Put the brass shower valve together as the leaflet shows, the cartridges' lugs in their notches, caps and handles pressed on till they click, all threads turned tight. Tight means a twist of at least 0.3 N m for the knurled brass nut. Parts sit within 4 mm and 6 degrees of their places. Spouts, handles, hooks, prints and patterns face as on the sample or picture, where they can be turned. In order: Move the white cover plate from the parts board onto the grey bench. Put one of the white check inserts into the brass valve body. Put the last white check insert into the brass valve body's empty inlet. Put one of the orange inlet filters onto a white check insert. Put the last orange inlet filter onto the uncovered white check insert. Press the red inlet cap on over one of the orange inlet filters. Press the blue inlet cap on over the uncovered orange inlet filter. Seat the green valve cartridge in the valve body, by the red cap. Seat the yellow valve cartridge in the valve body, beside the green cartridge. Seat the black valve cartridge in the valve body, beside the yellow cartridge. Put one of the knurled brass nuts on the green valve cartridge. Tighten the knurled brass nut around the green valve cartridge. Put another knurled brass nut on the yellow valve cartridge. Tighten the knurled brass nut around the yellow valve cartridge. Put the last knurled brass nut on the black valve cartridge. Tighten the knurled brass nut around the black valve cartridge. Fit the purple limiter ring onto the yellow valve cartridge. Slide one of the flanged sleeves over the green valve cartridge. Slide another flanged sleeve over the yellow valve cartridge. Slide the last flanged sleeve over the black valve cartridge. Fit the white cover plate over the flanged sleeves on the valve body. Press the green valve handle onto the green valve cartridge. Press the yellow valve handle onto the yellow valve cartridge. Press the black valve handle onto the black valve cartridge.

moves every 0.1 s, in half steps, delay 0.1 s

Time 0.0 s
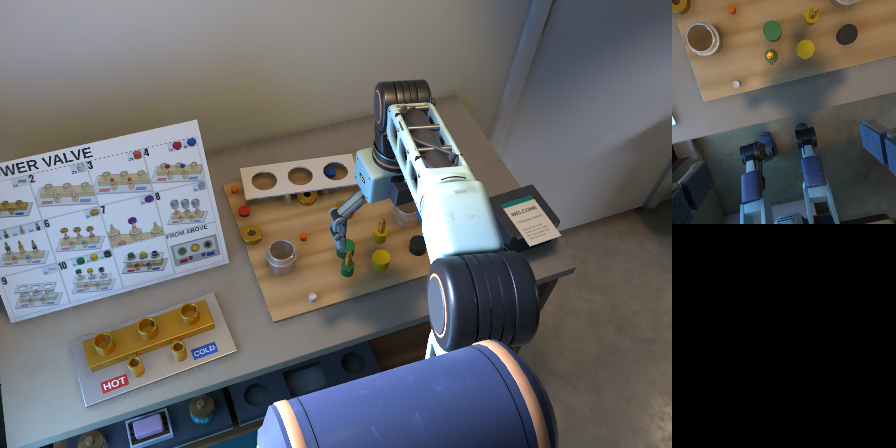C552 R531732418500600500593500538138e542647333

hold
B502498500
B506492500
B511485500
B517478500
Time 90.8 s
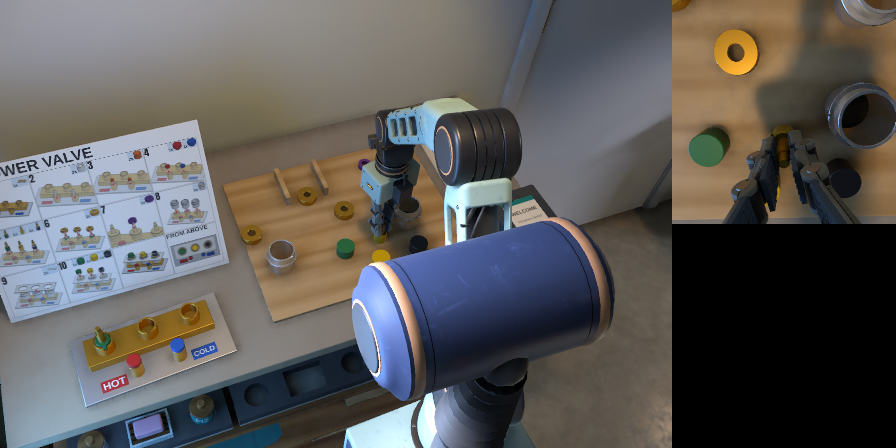C552 R538786464500600500582500557012e552660398

hold
hold
R500484500500498500500
R497466499500492500500
R492446497500480500500
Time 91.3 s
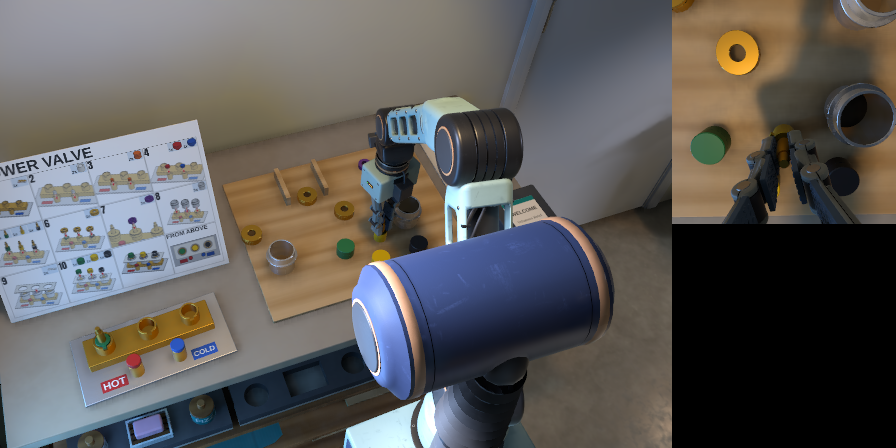C552 R538784464500600501581500558012e552660397

R486434493500470500500
R474438485500466500500
R461450477500464500500
R447464472500464500500
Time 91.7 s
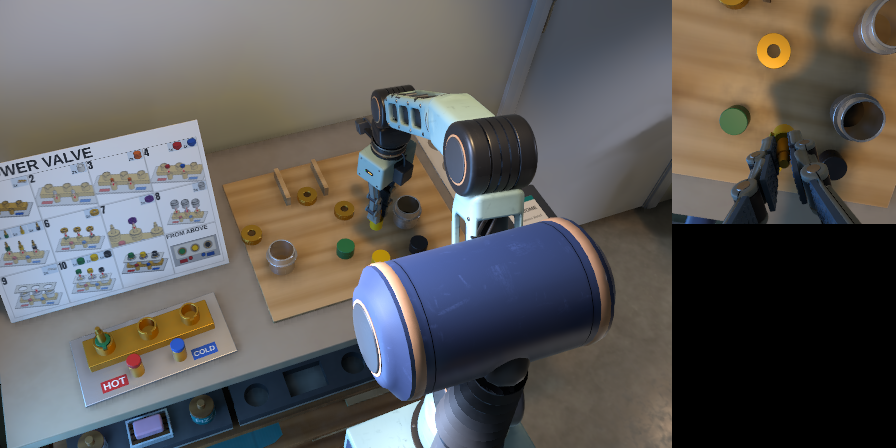C552 R534771461500600501566499575012e554655390

R436474465498464501500
R427484458498464501500
R421490454500462500500
R419492455500464500500
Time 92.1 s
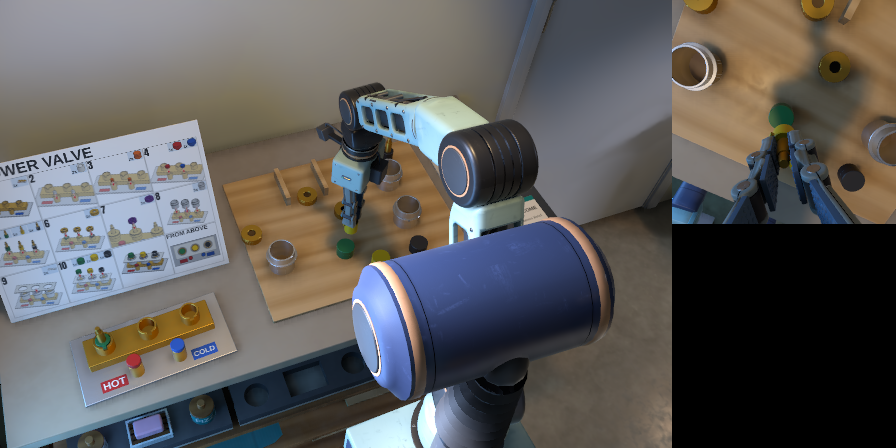C552 R520766453500600500543500590012e552653384

R417492456498464501500
R419494455498464501500
R421494454500464500500
R419494455501464502500
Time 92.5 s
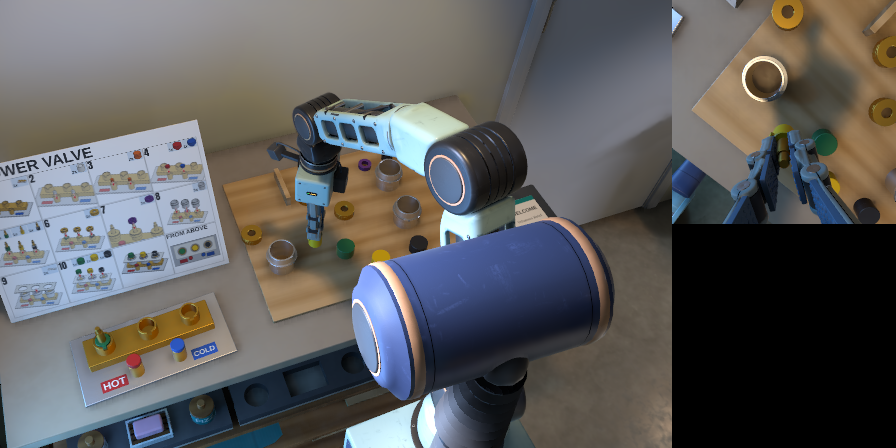C552 R502765444500600500517500598012e548653382

R417496454501464502500
R422498456500464500500
R424500457498464501500
R428500460499464503500
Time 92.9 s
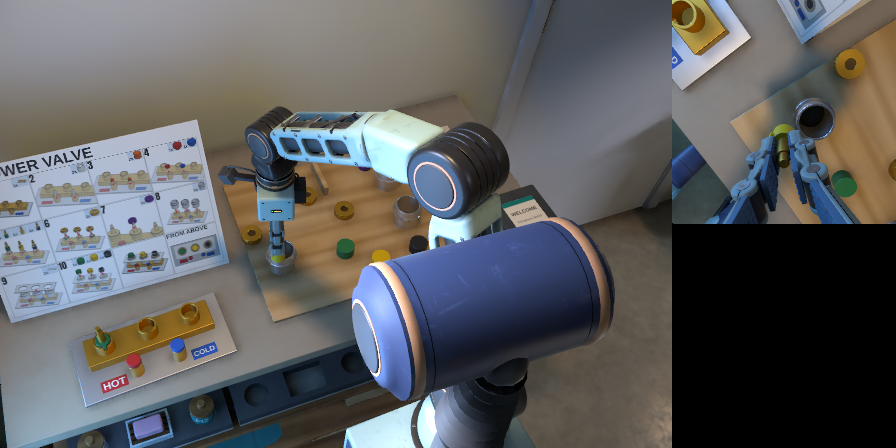C552 R484764434500600501490499599012e543653381

R430500461501464502500
R430502461500464500500
R430504460500464500500
R430504461501464502500
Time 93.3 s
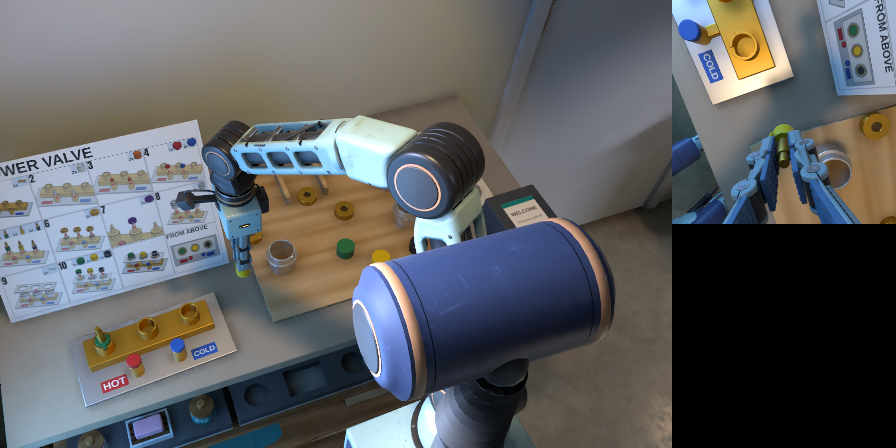C552 R469764426500600501463500593012e537656383

R430502461501464502500
R430504461500464500500
R430506461500464500500
R430506461499464503500
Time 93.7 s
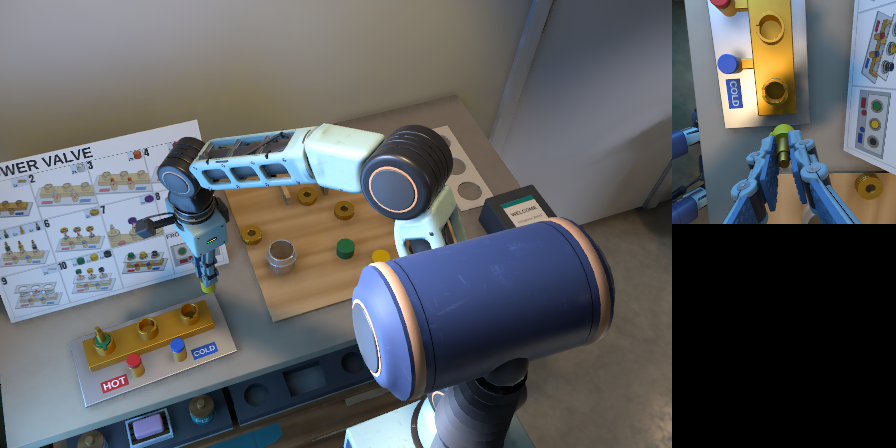C552 R454765417500600501439499579012e529660386

R430506461499464503500
R430506461501464502500
R432508461500464500500
R436512464500464500500
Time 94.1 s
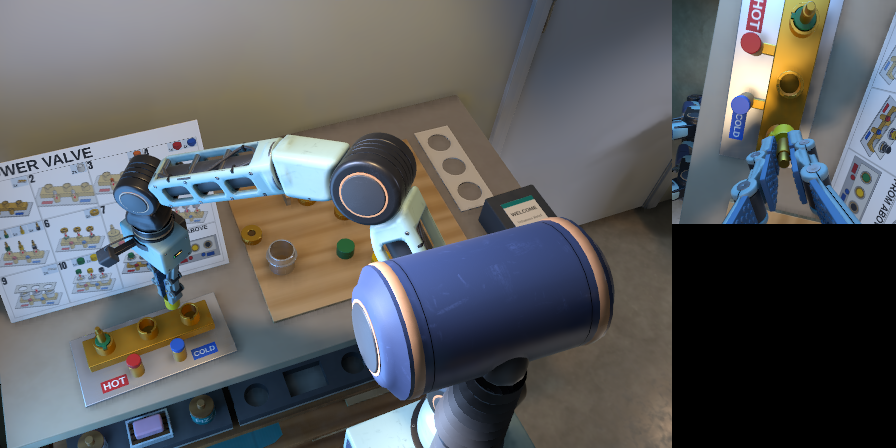C552 R439767409500600500420499560012e520666388

R444518469501464502500
R464524480501472502500
R485528491501480502500
R497520499501488502500
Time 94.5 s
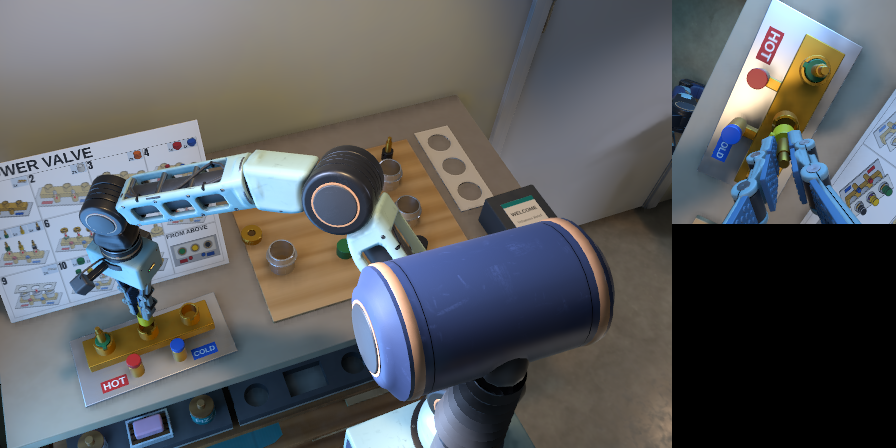C552 R428771403500600501408499540012e511673389

R500506500
hold
hold
hold
R500500500499500498500
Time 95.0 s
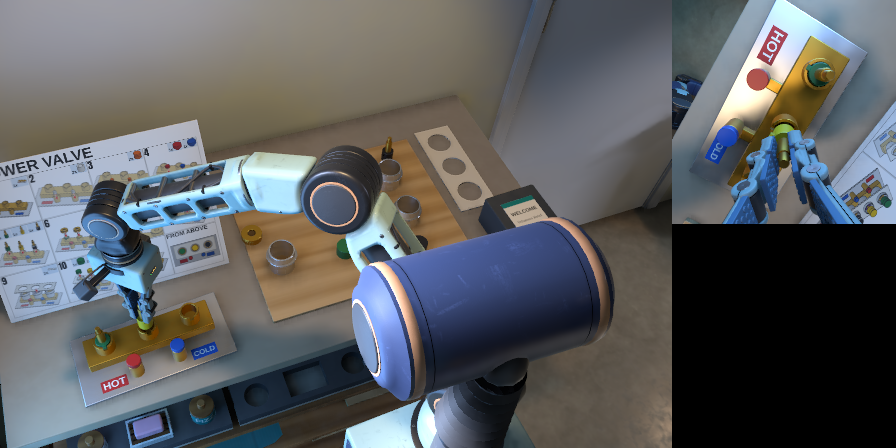C552 R428773403499600501407499536012e511673390

R498502501
R498508501
R500510500
R502510499
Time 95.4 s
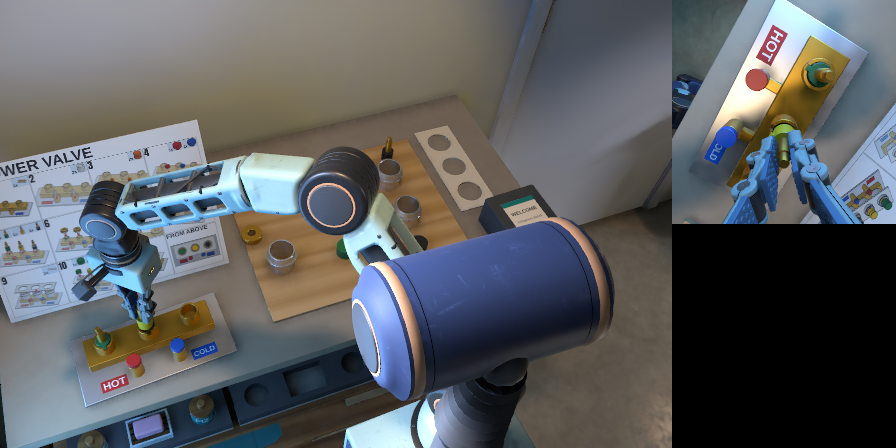C552 R428774403500600500407500536012e510674390

R502508499
R501508502
R500506500
R500508500
R500500500
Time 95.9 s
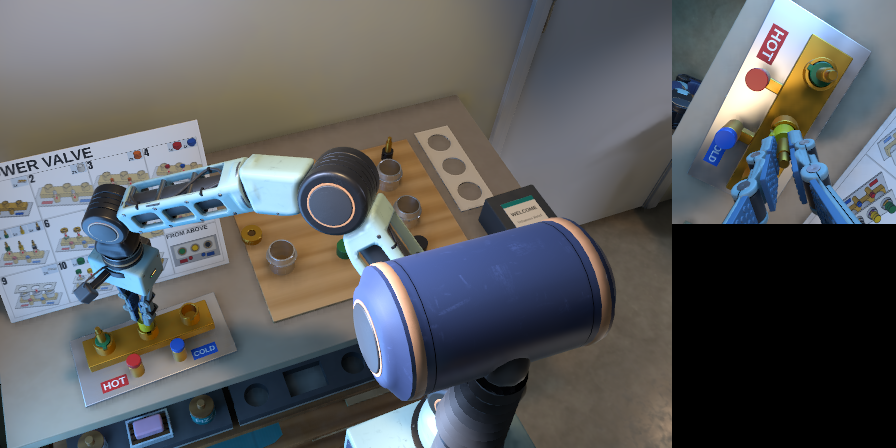C552 R428775403500600500407499536012e509675390

hold
hold
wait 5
R498498501
hold
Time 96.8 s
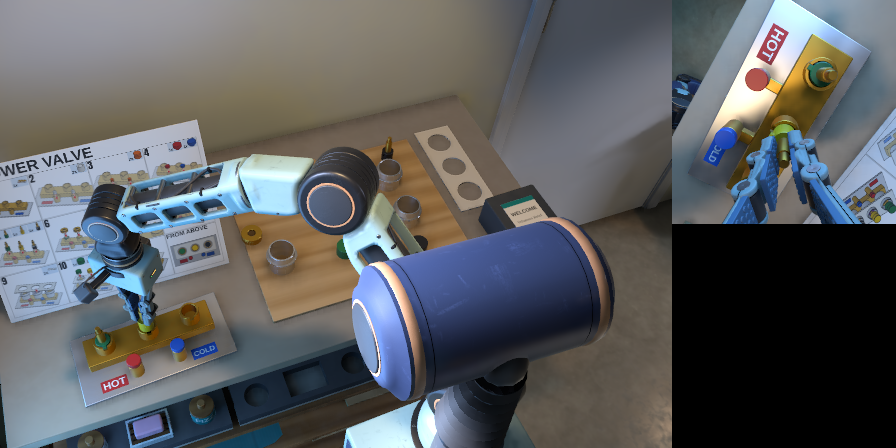C552 R428775403500600500407500536012e510674390

hold
R501500502
R501504502
R501506502
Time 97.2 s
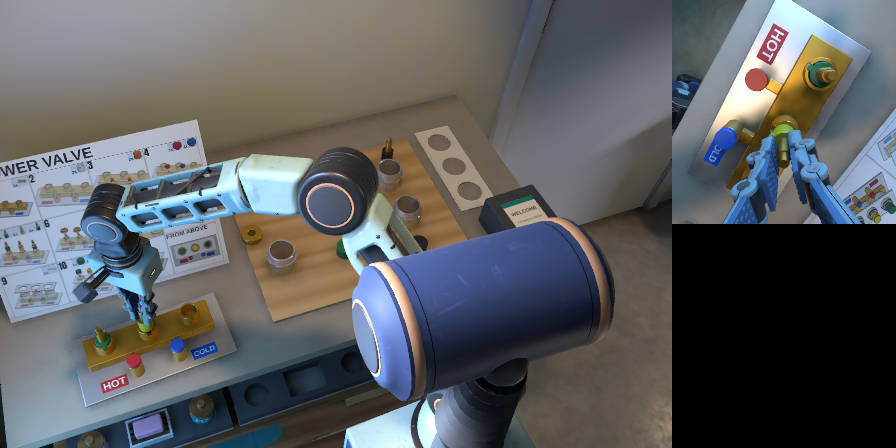C552 R428775403500600500407500536012e509675390

R500510500
R500512500
R500500500
hold
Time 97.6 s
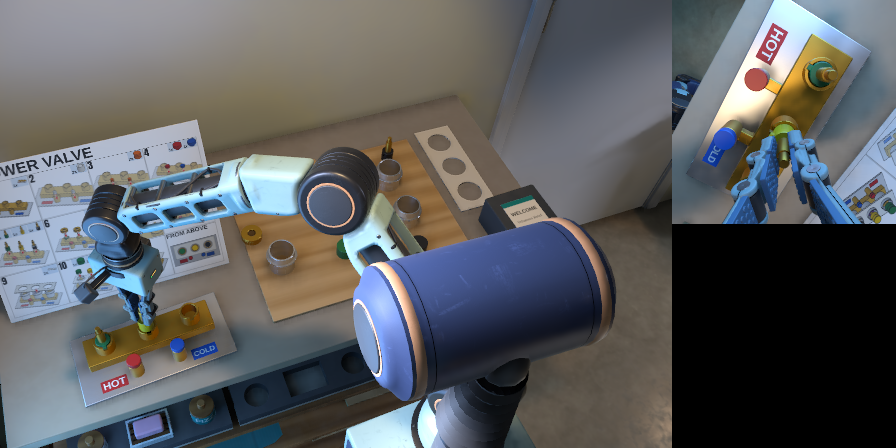C552 R428775403499600501407499536012e509675390

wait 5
R500502500
R500506500
R500510500
R500516500
R500520500
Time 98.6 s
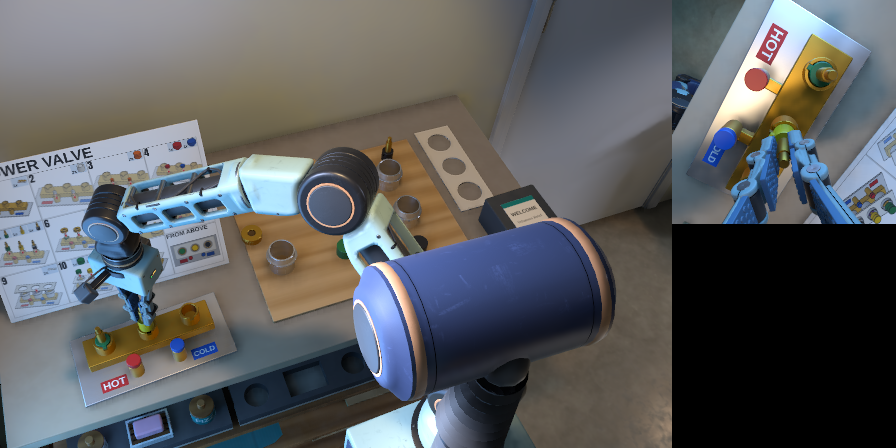C552 R428775403499600501407499536012e509675390

R500522500
R500526500
R500530500
R500534500
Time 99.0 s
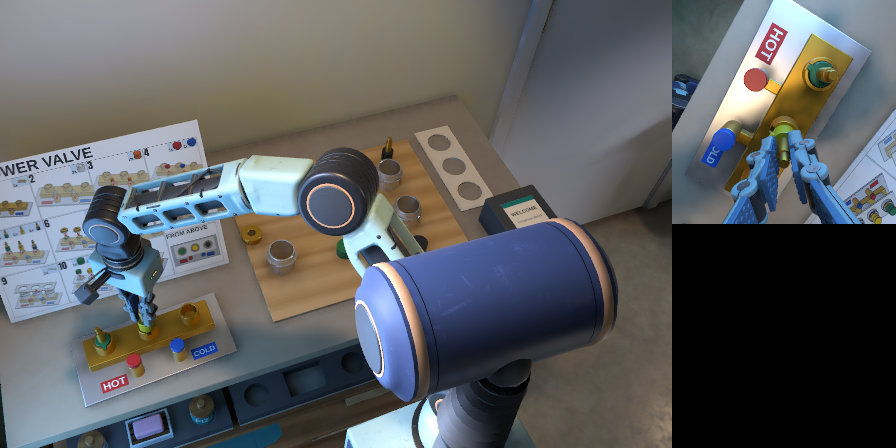C552 R428776403499600501407499536012e509675390

R500538500
R500540500
R500544500
R500548500
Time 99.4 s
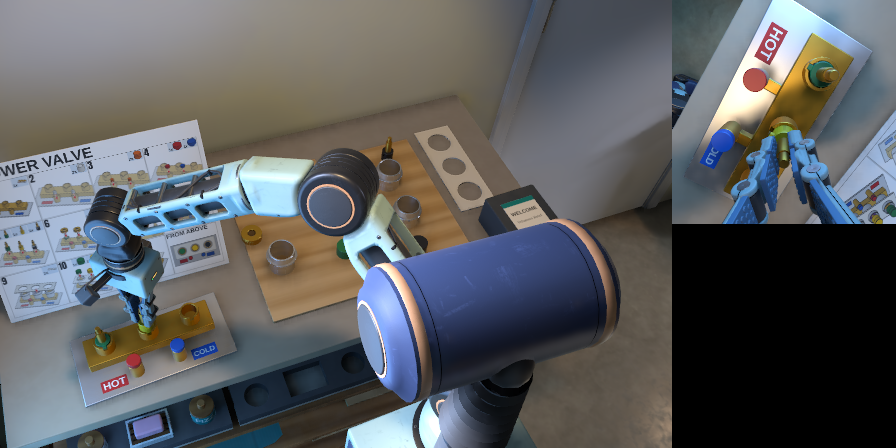C552 R428777403499600501407499536012e509675390

R500550500
R496502502
R498498501
hold
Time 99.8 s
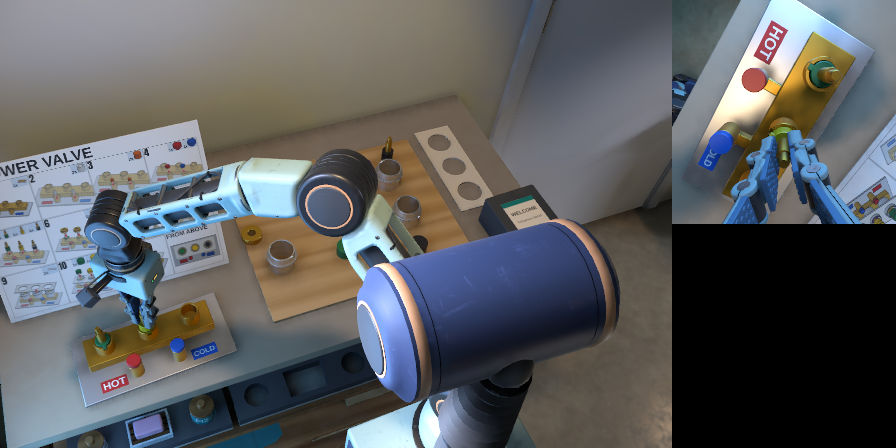C552 R428778403500600501407499536012e509676391

hold
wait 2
R502502499
R502508499
R502512499
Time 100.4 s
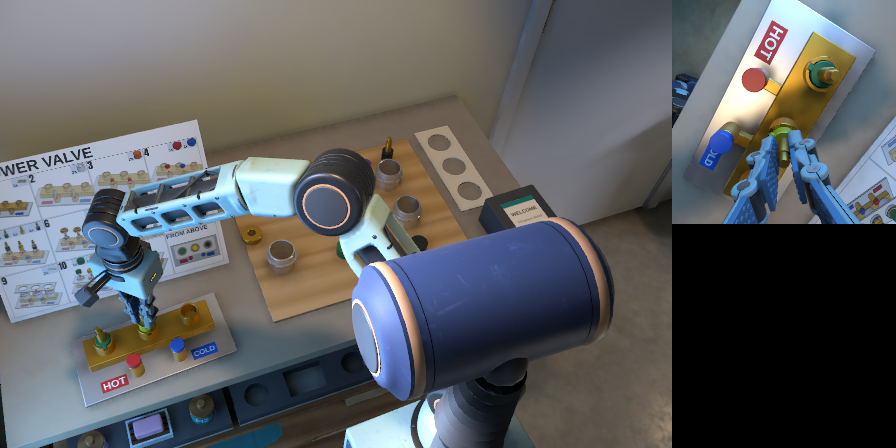C552 R428778403500600500407500536012e508676391

R500518500
R500522500
R500528500
R500534500
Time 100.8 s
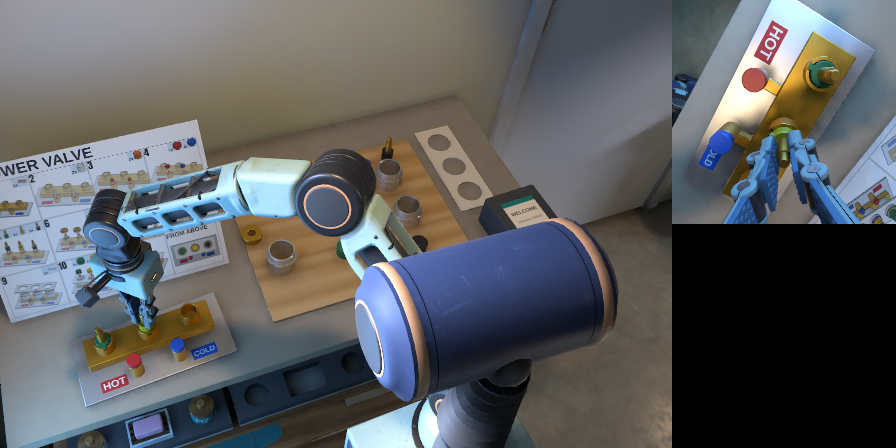C552 R428778403500600501407499536012e508676391

R500538500
R500544500
R500548500
hold
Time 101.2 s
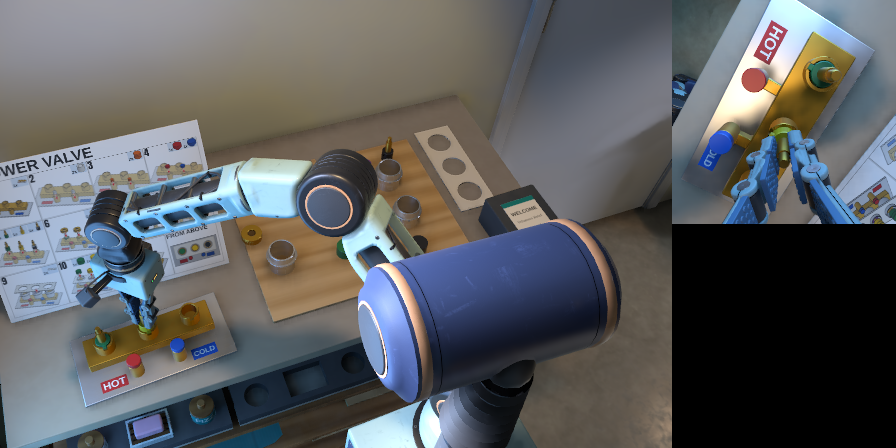C552 R428778403499600501407499536012e508676391

hold
hold
R500544500
R500548500
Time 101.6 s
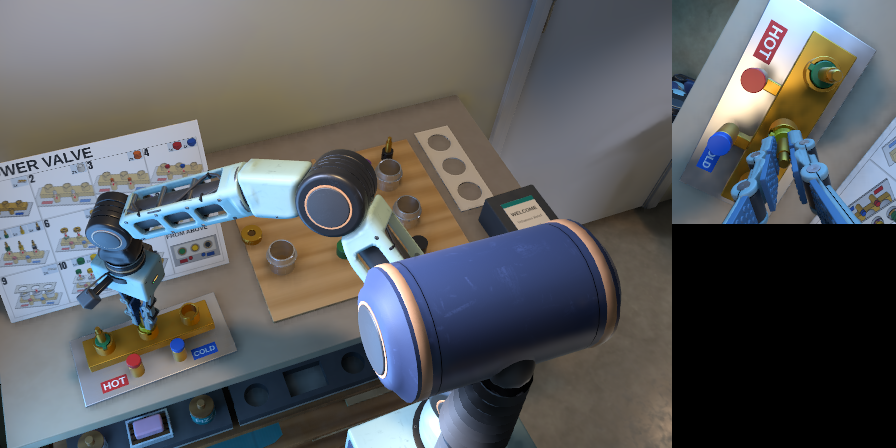C552 R428779403499600501407499536012e508676391

R500550500
R500548500
hold
R500542500
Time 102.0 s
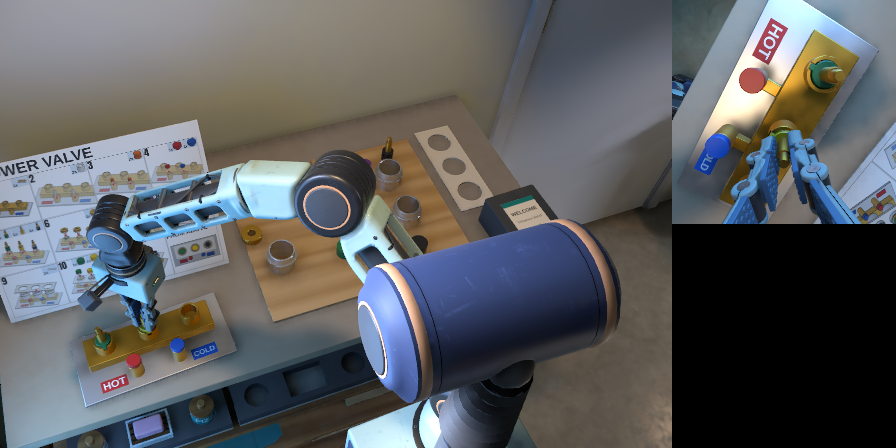C552 R428781403499600501407499536012e508677391

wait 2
R500544500
R500548500
R500550500
R500552500
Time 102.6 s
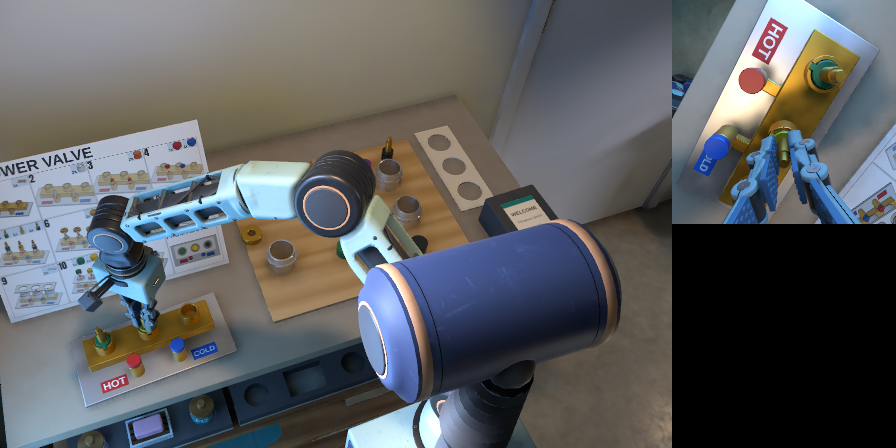C552 R428781403499600501407499536012e507677391

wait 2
R500526500
R500506500500500500513
R500500500
hold
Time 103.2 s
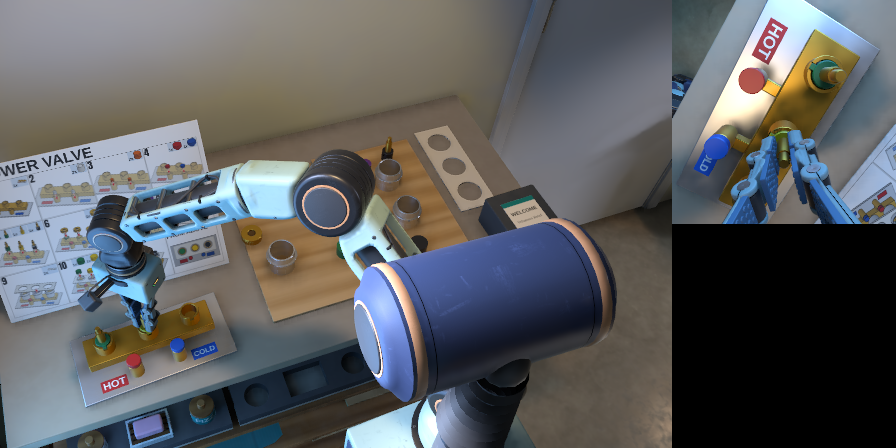C552 R428781403499600501407499536013e508677391

hold
R500498500
R500484500500502500500
R503466503500506500500
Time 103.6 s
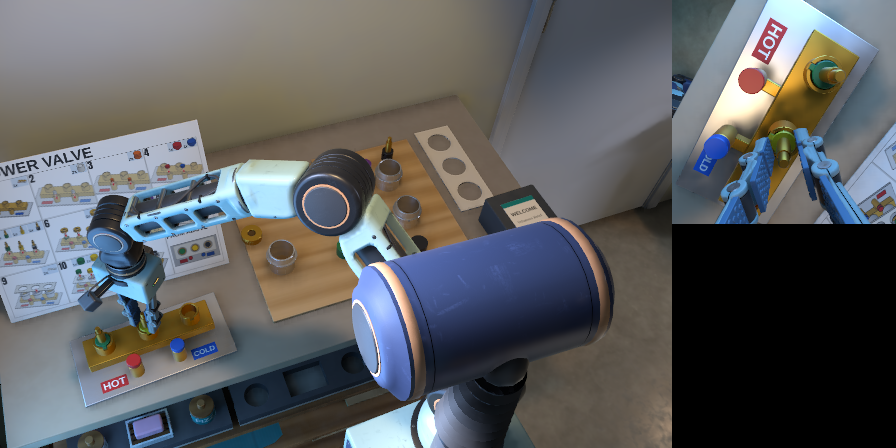C552 R428781403499600501407498536025e508676391

R514442514500516500500
R527428530498522501505
R548440550498526501500
R565464564498526501500
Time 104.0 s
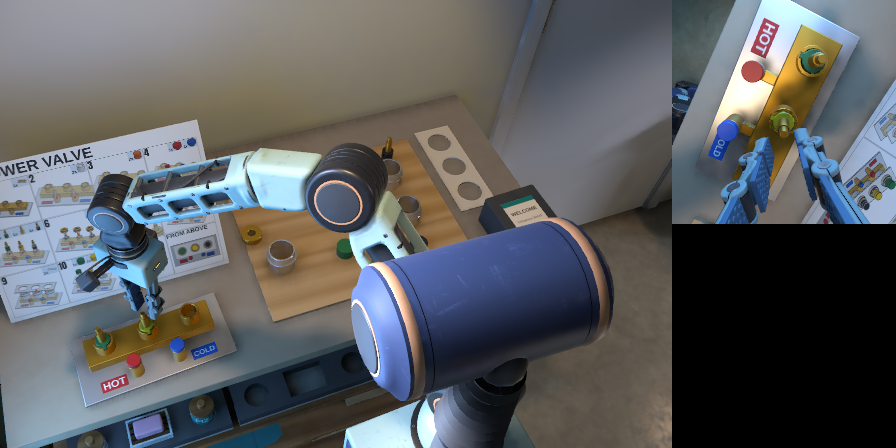C552 R431770407498600501411498546028e513671389

R572482572497524499500
R574492576497522499500
R574496576498522501500
R577496577500522500500
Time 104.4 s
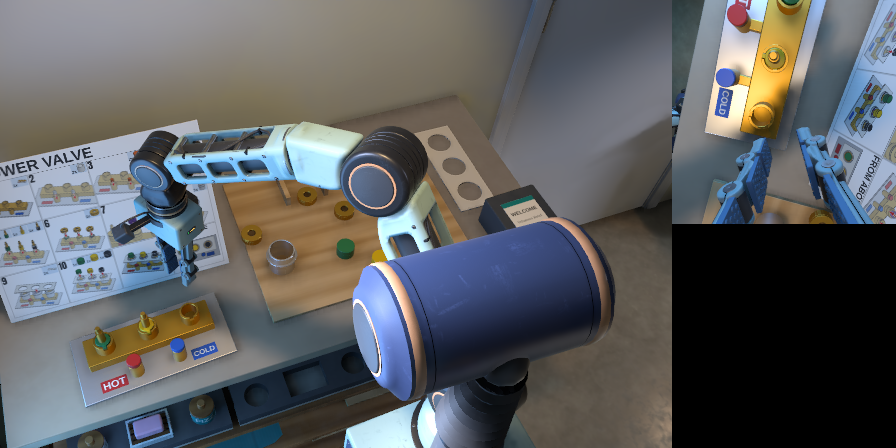C552 R446764421498600500421499561031e524665392

R577496577500522500500
R574496576498522501500
R574496576497522499500
R577498577499522498500
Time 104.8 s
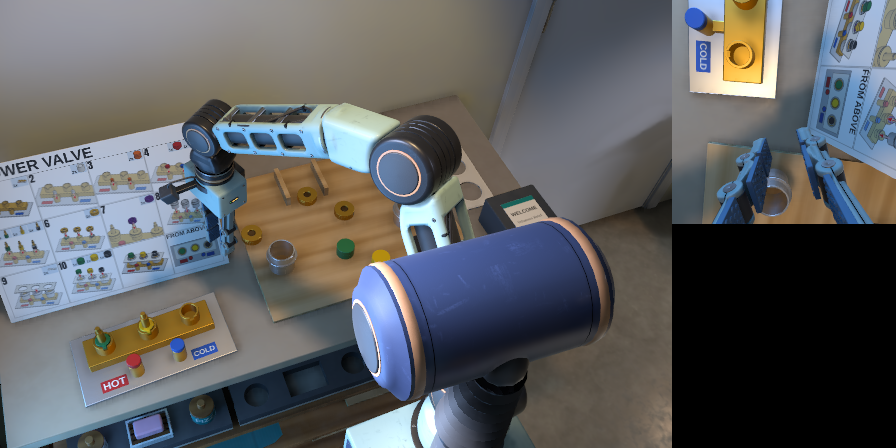C552 R462763438497600499432498573031e534662394

R574498576500520500500
R574498576500522500500
R574500576498522501500
R574502576500522500500
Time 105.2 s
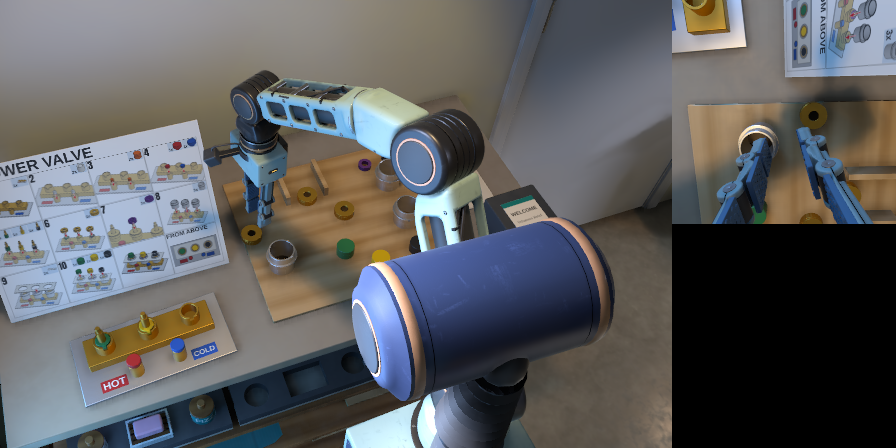C552 R479762454496600499445499584030e540663398

R577504577500524500500
R573504574501524502500
R575504578501524502500
R575504578500524500500
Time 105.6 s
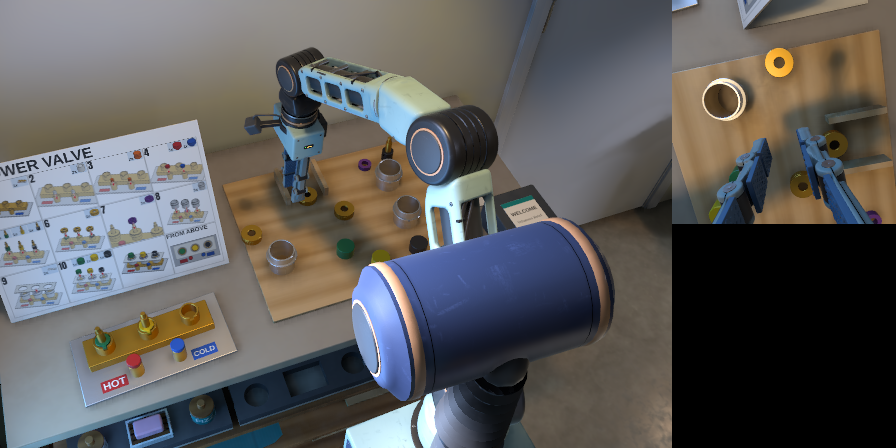C552 R495763471495600499461499592030e546665403

R574506576500524500500
R576508575501524502500
R574508576501524502500
R574508576500524500500
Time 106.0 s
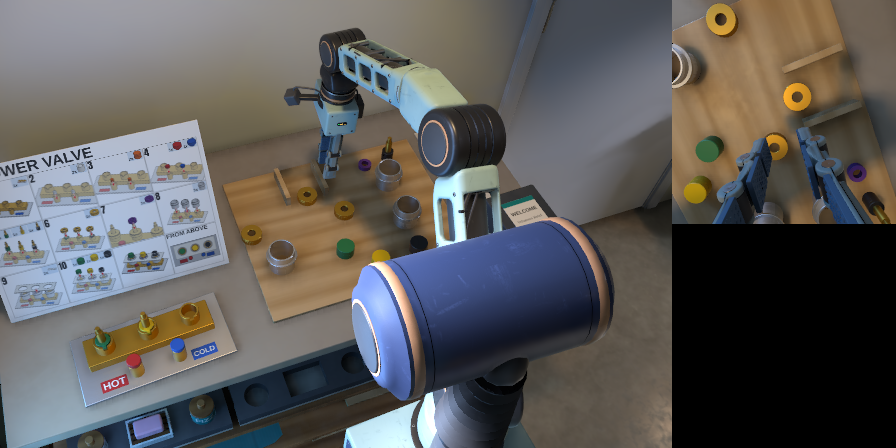C552 R512764487494600499478499598031e551671411

R575510578500524500500
R574508576501524502500
R577508577501524502500
R574510576501524502500
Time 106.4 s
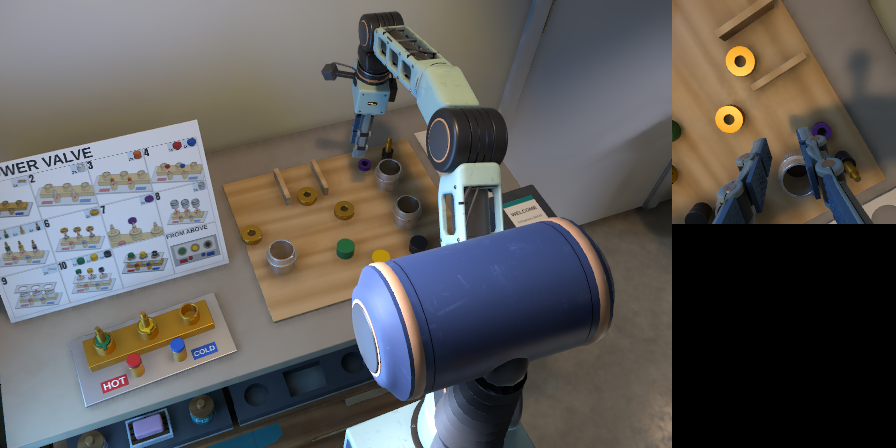C552 R528765504493600500496500600030e555680420

R571514573501526502500
R563520565500524500500
R541526542502518499500
R516532519502512499500
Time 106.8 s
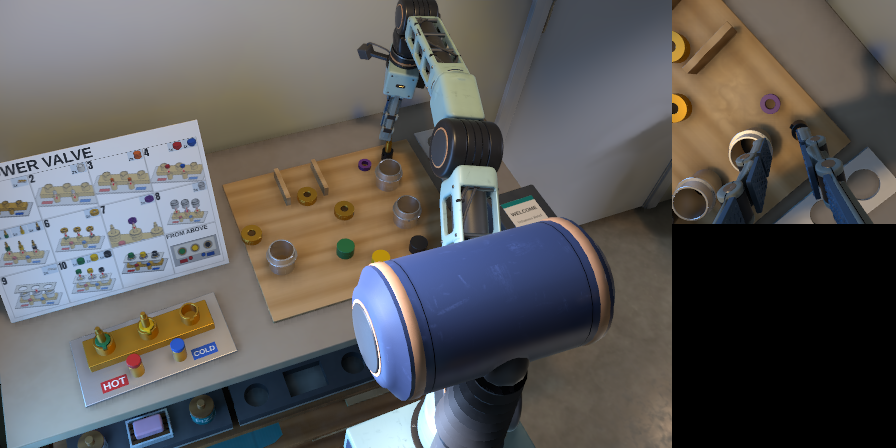C552 R544768519491600500514501599030e559698431

R502516506
R499506503
hold
hold
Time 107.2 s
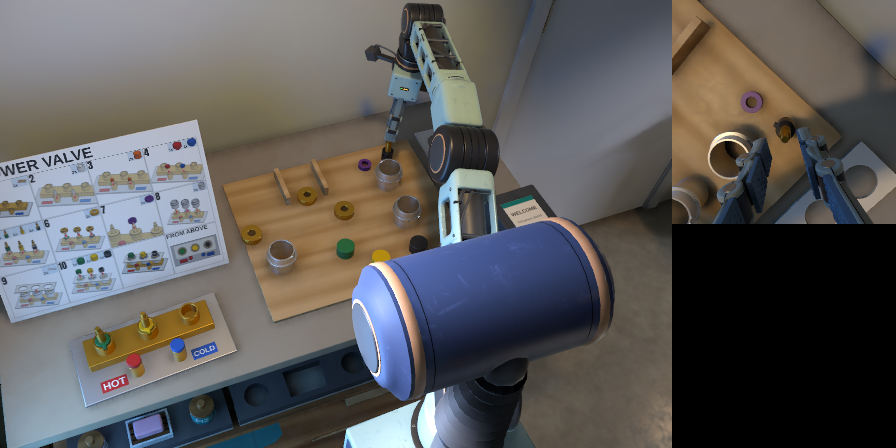C552 R546773521492600501520500598031e559702433

R500510500
R500524500
R500538500
R500546500
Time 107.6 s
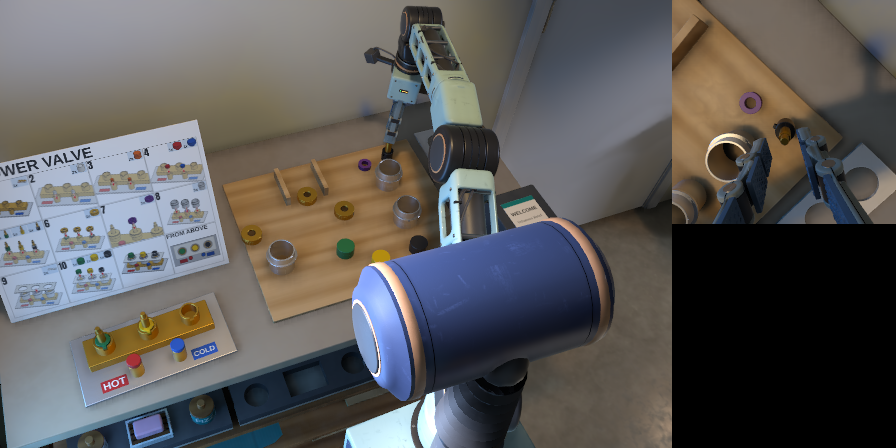C552 R546775521492600502520500598031e560702433

R500544500
R500536500
R500524500
R500516500
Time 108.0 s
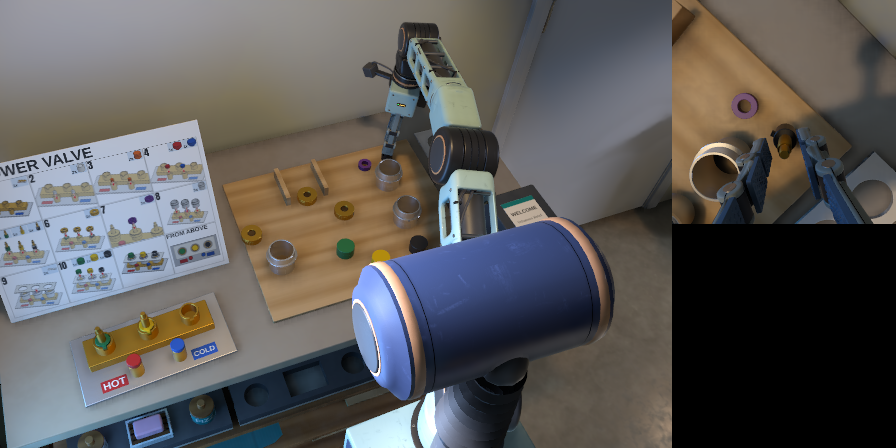C552 R546784521492600502520500598030e560703434

hold
hold
R500500500501502502470
hold
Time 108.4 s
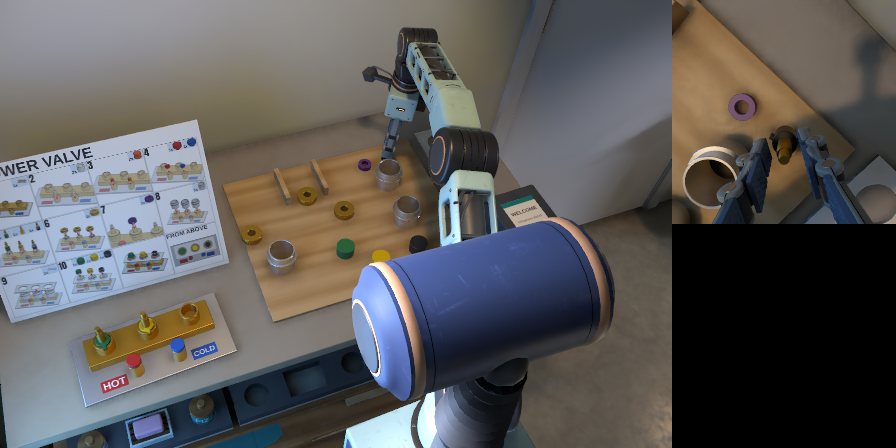C552 R546786521492600502520500598030e560704434

R500500500500500500500
R500500500
hold
hold
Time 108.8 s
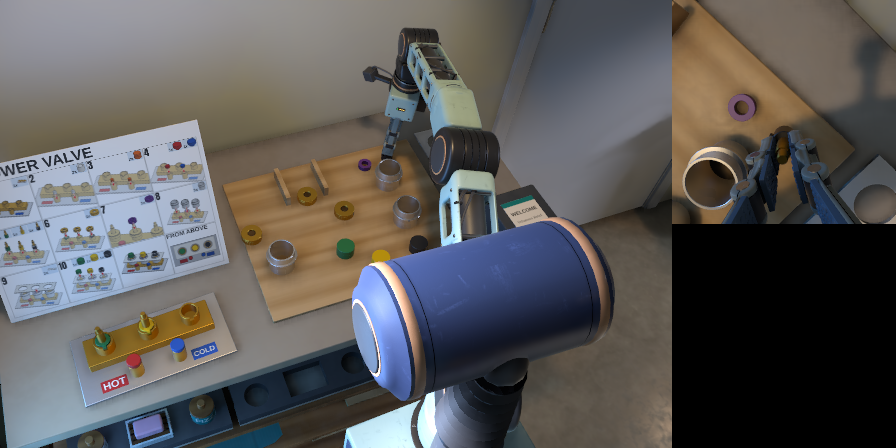C552 R546786521491600502520500598013e560704434

hold
hold
R500482500500498500500
R497462499500494500500
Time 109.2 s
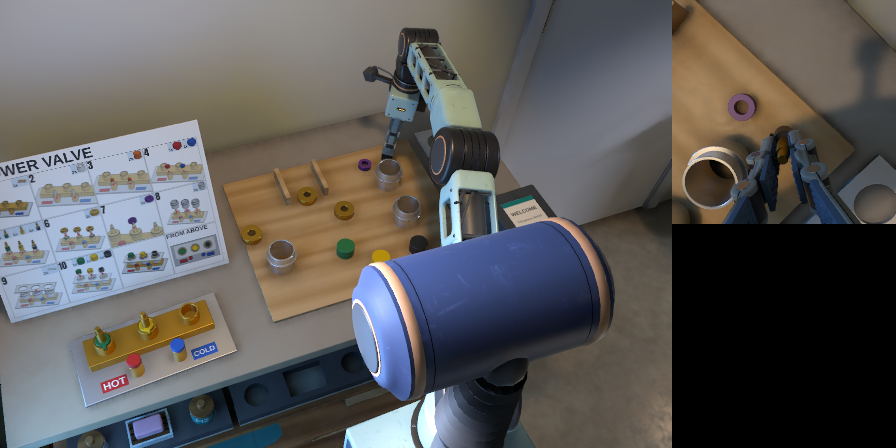C552 R546786521491600502520500598012e560704434

R488434487500486500500
R476416473500478500500
R456424451500472500500
R440446432500472500500
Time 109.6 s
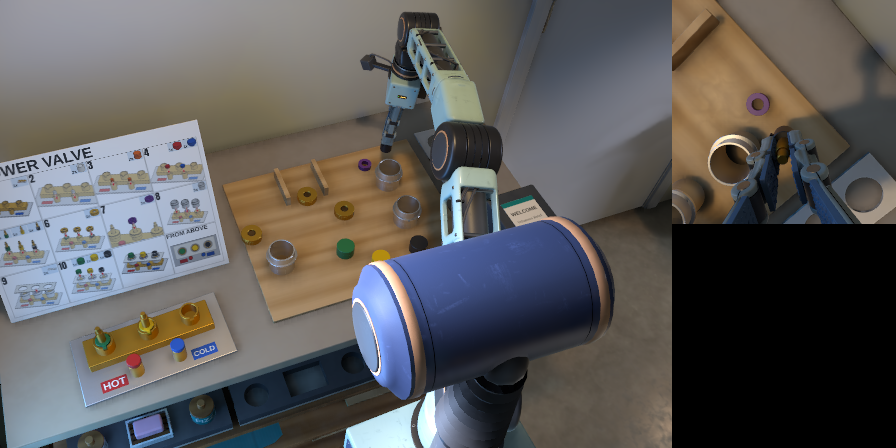C552 R543774519491600501511500599012e560697431

R430472423499474498500
R426484418499476498500
R426492418498476501500
R428492417498476501500
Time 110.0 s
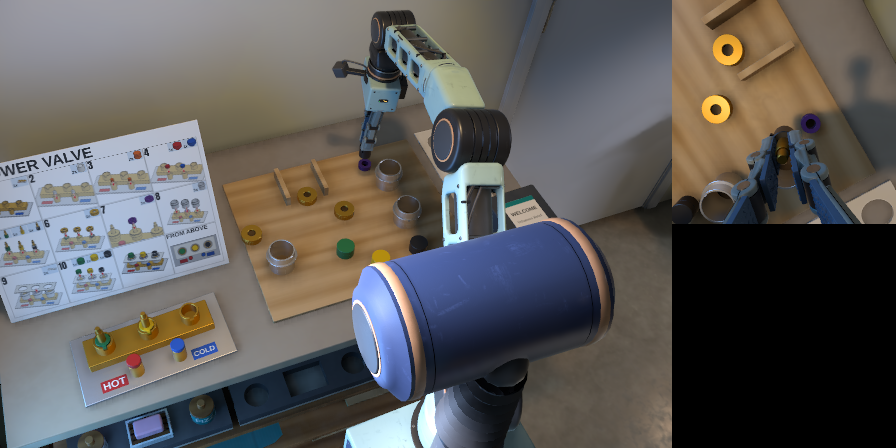C552 R529766503492600500491499600012e556679420

R428494417498478501500
R425494416498478501500
R426494420498478501500
R428494419498476501500
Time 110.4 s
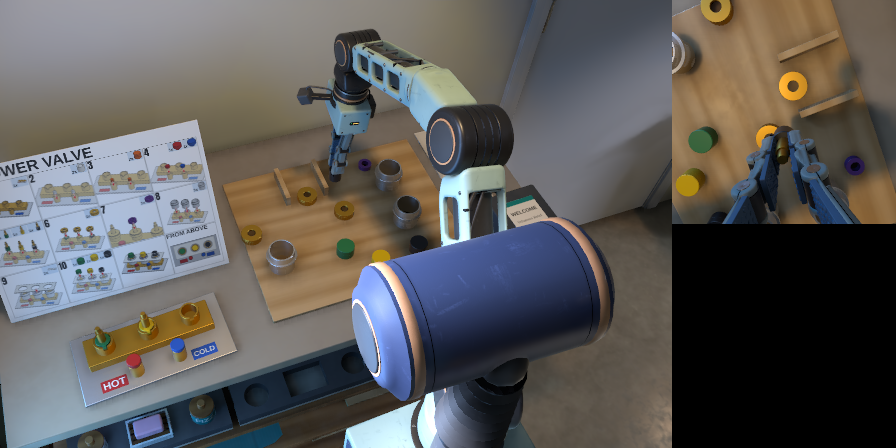C552 R512765485492600498473499596012e553669410

R425498416498476501500
R426498418498478501500
R426500418500476500500
R428500419500474500500
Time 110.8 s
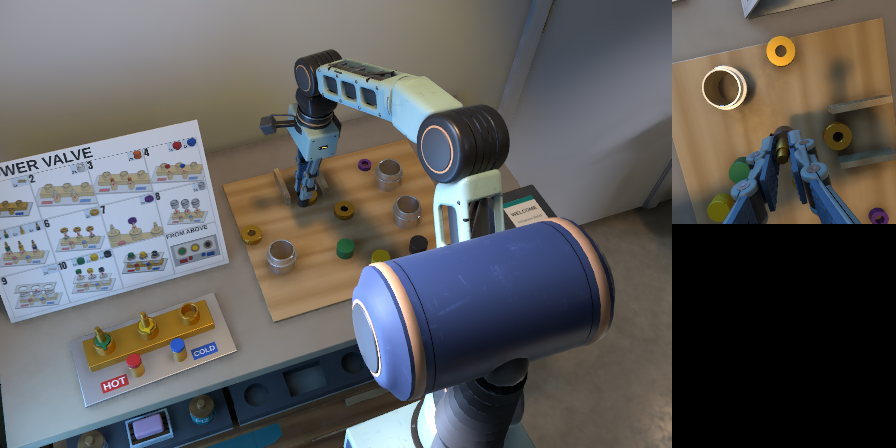C552 R496764467492600496457500590012e548664402

R428502417498474501500
R426504418498474501500
R426504418500474500500
R428506417500474500500
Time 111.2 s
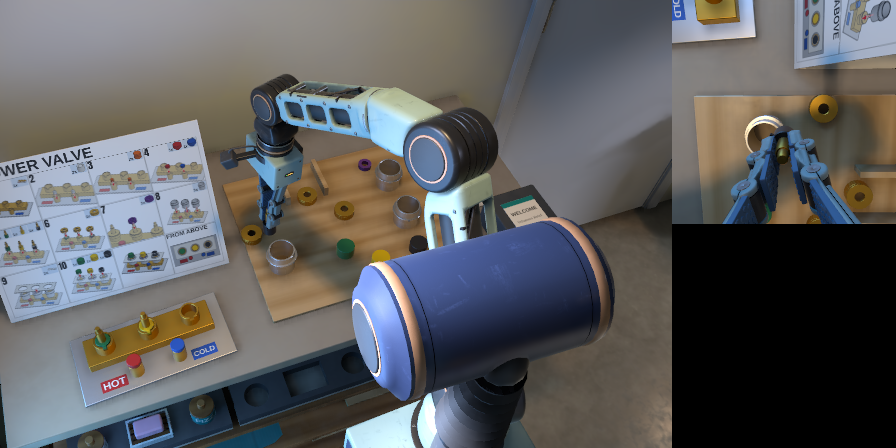C552 R480765449493600495440500580012e543661397

R426506418498474501500
R426508420498474501500
R426508418498474501500
R428508419500474500500
